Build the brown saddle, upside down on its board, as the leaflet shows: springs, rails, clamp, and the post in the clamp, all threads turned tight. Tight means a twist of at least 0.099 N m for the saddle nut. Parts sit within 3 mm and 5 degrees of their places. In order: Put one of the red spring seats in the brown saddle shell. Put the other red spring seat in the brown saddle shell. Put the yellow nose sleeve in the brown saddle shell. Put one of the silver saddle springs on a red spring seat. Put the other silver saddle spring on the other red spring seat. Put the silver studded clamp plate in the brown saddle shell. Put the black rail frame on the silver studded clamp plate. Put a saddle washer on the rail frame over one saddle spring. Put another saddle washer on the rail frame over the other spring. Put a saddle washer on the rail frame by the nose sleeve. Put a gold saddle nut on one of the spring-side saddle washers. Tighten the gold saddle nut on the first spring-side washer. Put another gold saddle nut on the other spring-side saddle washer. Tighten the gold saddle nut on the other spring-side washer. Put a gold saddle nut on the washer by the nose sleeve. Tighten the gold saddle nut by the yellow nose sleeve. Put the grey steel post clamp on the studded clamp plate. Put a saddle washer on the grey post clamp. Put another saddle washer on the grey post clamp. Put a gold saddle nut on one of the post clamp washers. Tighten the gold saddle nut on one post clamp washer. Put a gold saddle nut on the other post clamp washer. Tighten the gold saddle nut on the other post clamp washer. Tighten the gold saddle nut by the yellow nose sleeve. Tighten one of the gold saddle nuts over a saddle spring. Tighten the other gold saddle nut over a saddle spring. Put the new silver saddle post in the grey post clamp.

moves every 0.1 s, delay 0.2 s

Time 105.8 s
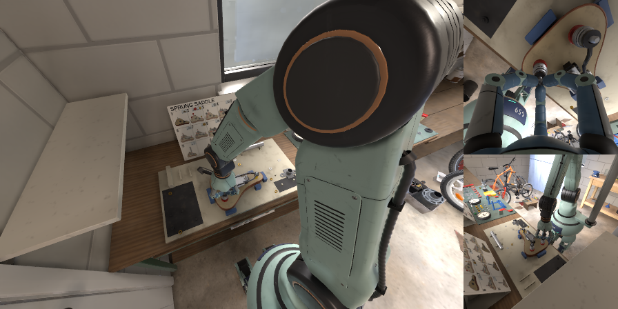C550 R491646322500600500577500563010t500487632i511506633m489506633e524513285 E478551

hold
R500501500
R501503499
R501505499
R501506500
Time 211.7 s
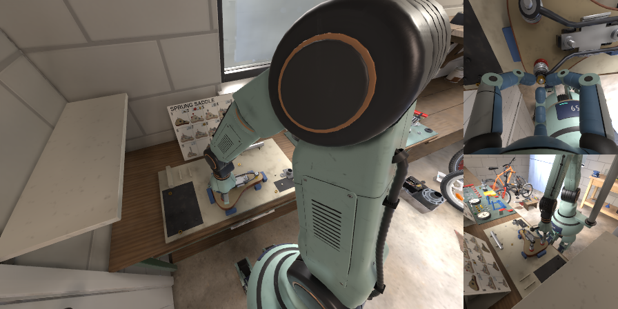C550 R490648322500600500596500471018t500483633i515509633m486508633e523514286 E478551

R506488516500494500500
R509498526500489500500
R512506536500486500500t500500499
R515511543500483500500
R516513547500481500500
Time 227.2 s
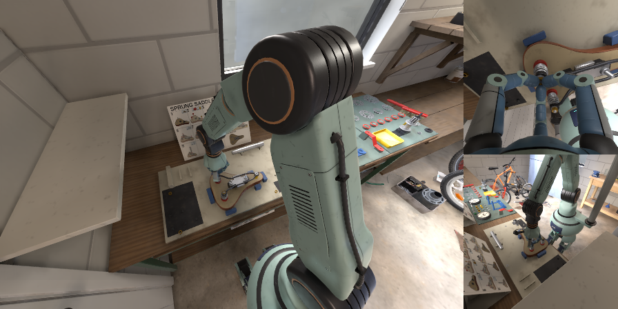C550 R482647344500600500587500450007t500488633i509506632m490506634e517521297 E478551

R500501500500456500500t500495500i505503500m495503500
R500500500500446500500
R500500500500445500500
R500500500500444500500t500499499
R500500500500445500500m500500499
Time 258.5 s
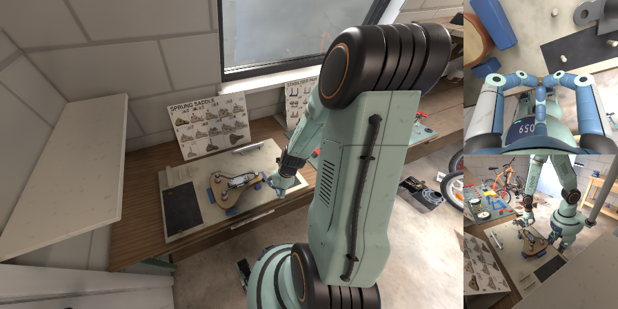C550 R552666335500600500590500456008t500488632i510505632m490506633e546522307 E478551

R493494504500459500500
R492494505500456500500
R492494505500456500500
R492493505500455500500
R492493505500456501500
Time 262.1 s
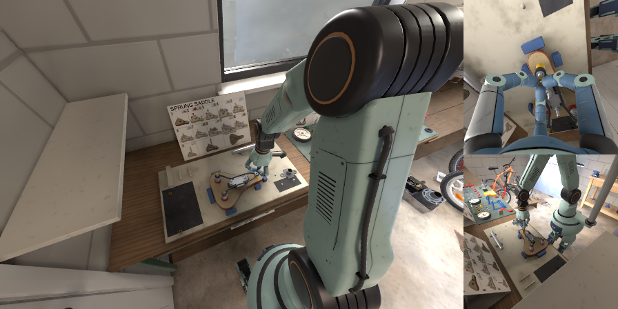C550 R528648349500600500449500414008t500488632i510505632m490506633e536517297 E478551

R500506500
R500506500
R500506500
R500505500
R500506500
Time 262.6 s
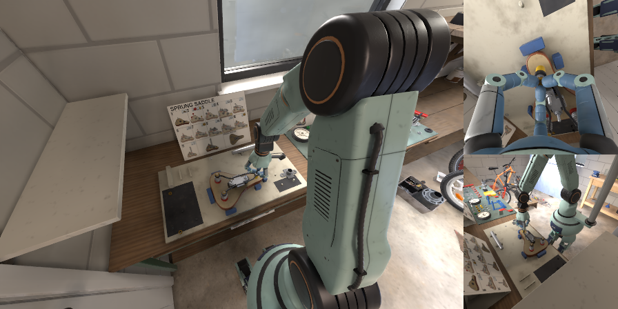C550 R528651349500600500449500414008t500488632i510505632m490506632e535518300 E478551

R500500500
hold
hold
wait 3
R501500500500506500500t500502499i496498498m505498497
R501500500500513500500t500505497i492496495m508496494
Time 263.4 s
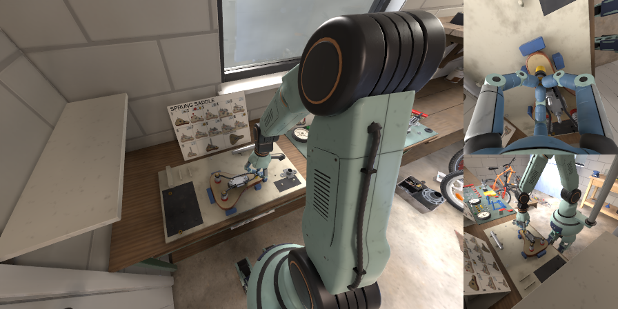C550 R528652349500600500449500414008t500487632i510505632m490506632e535519300 E478551

R500500500500523500500t500508496i489494492m512494491
R500500500500532500500t500508495
R500500500500543500500i489493491
R500500500500551500500m512493490
R501500500500555500500
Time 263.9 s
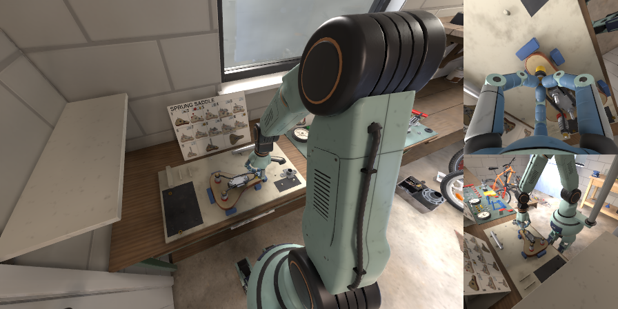C550 R528652349500600500429500430007t500488632i510505632m490506633e535519300 E478551

R501500500500556500500
R501500500500556500500
R501500500500555500500
R501500500500554499500
R501500500500554499500
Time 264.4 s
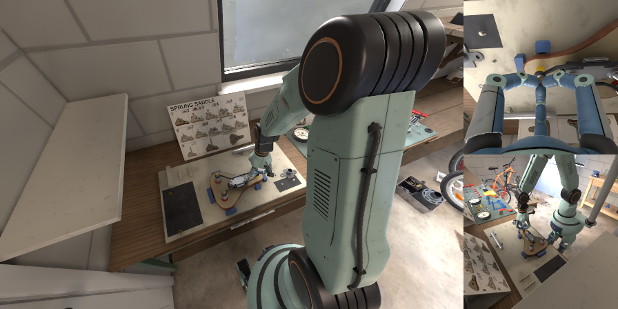C550 R528652349500600500402500520007t500488632i510506632m490506633e535519300 E478551

R501500500500556500500
R501500500500556500500
R501500500500555500500
R501501499500556500500
R501501499500555500500
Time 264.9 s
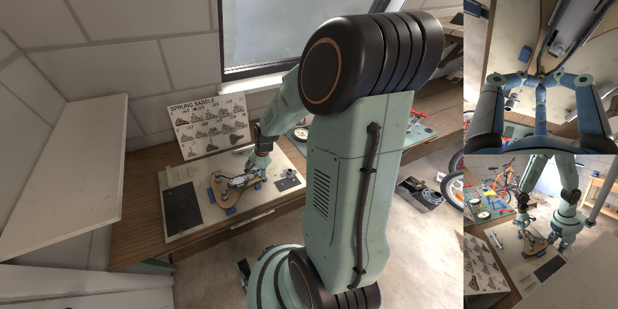C550 R528652350500600500477500597007t500488632i510506632m490506633e535519300 E478551

R501500499500554500500
R501500499500555500500
R501501499500556500500
R500501499500556499500
R500500499500555499500
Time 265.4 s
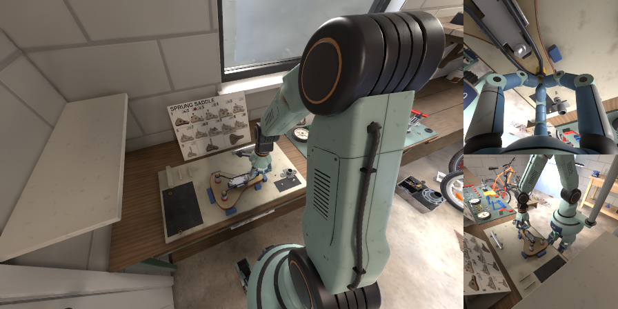C550 R528652350500600500573501569007t500488632i510506632m490506633e535519300 E478551

R500501499500556500500
R500501499500556500500
R500500499500555500500
R500501499500556500500
R500501500500555500500
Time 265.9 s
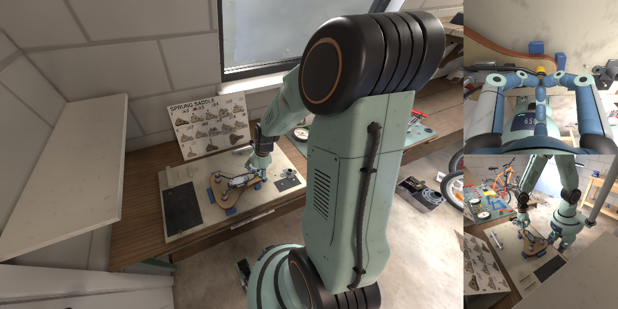C550 R528652350500600500596500472007t500488632i510505632m490506633e535519300 E478551

R500501500500551499500t500506496i491495493m509495493
R500500500500533499500t500502499i497498498m503498498
R500500500500509500500t500499500i501500500m499501500
R500501500500478500500t500496500i503502500m497502500
R500501500500456500500i504502500m496502500
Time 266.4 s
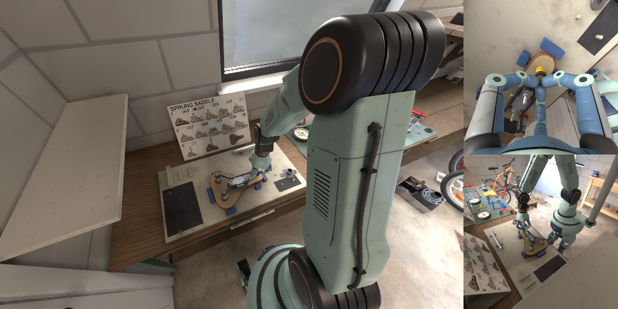C550 R528652350500600501539501408007t500488632i510506632m490506633e535519300 E478551

R500500500499446500500i504502500
R500499500499444500500m498501500
R500500500500445501500
R500500500500445501500
R500500500500444500500
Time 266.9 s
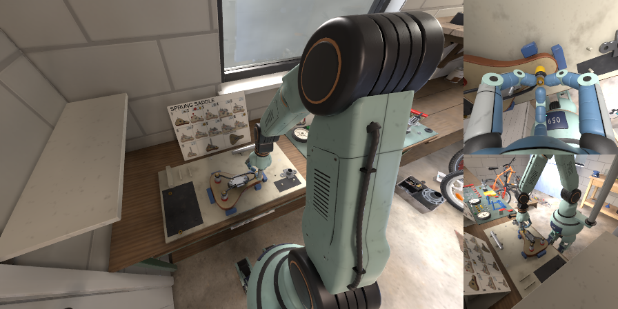C550 R528652349500600500590500457016t500484632i514508632m486508633e535519300 E478551

R500500500500444500500
R500500500500445500500
R500500500500445501500
R500500500500445501500
R500500500500446500500
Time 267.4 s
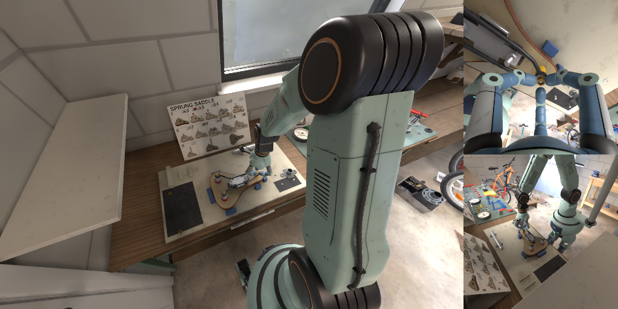C550 R528652349500600500583500556016t500484632i514508632m486508633e535519300 E478551

R500500500500444500500
R500500500500445500500
R500500500500445500500
R500500500500444500500
R500500500500445500500
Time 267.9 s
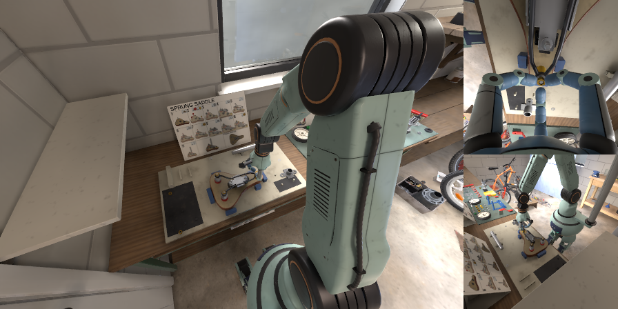C550 R528652349500600500494500600016t500484632i514508632m486508633e535519300 E478551

R500500500500446500500
R500500500500445500500
R500500500500445500500
R500500500500444500500
R500500500500445500500
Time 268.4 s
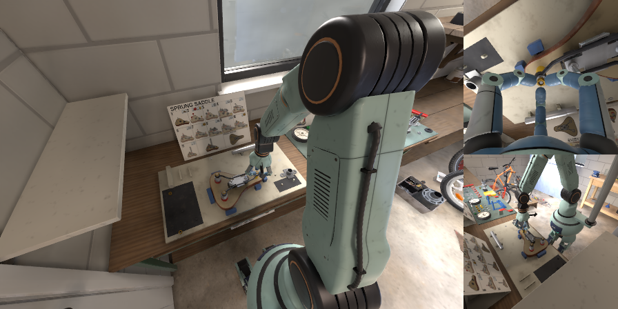C550 R528652349500600500416500554016t500484632i514508632m486508633e535519300 E478551

R500500500500445500500
R500500500500447500500
R500500500500456500500
R500500500500467500500t500505500i496498500m504498500
R500500500500481500500
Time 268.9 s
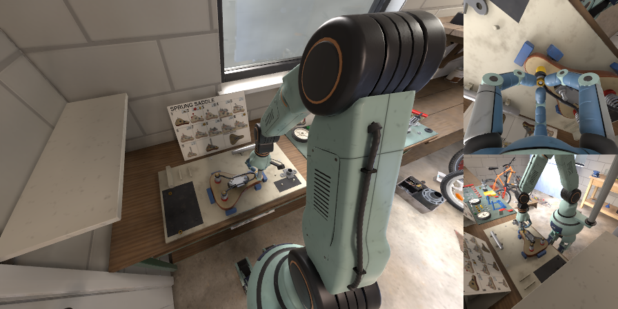C550 R528652349500600500411500454016t500484632i514508632m486508633e535519300 E478551

Rt500505500i496498500m504498500
Rt500504500i496498500m504497500
Rt500499500i496498500m502499500
Ri498499500m500500499
Rt500503497i496498496m505497496
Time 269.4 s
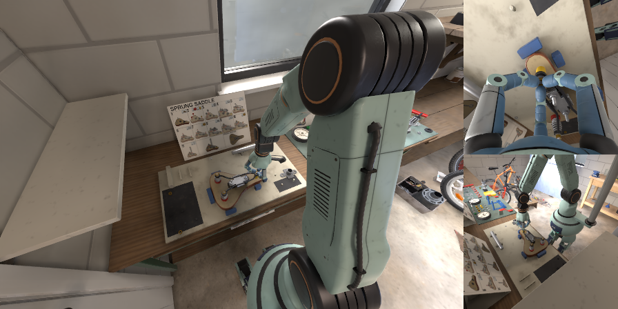C550 R528652350500600500437500422008t500489633i510506632m489506633e535519300 E478551

R500501500500501500500t500507496i492496493m509495493
R500501501500506500500t500509495i490495492m511494492
R500501500500511500500t500507496i492496494m509495494
R500501500500515500500t500507496i491495493m510494493
R500501500500520500500t500508495i490494492m512493492
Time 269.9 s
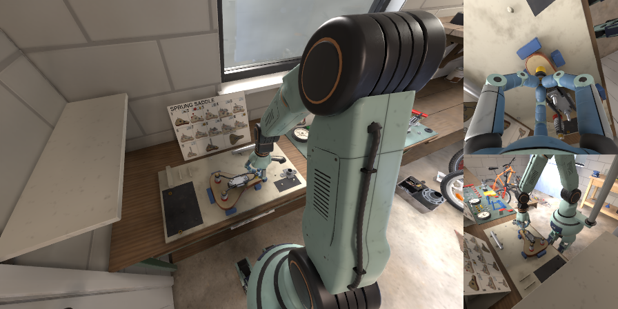C550 R528652350500600500432500426007t500489632i509506633m489507633e535519300 E478551

R500501500500534500500t500509494i489493490m513492490
R500501500500548500500
R500501500500553500500i489493491
R500501501499555500500
R500501501499557500500
